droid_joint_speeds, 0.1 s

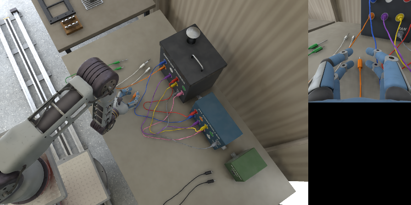R joints -20 84 117 -5 -92 88, 643 213 50, 85 40 -34, 43 -90 1, 30, tips 19 -23 147, 18 23 147, -18 23 147, -18 -23 147. Torso joints 615. Base. Camera 538 -224 1175, 15 29 -95, 88 -47 0

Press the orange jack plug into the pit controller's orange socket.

[0.00, 0.10, -0.06, 0.00, -0.04, 0.00, 0.82, 0.000, 0.030, 0.000, 0.000, -0.030, 0.000, 0.000, -0.040, 0.000, 0.000, 0.030, 0.000, 0.000, 0.000, 0.000, 0.00]
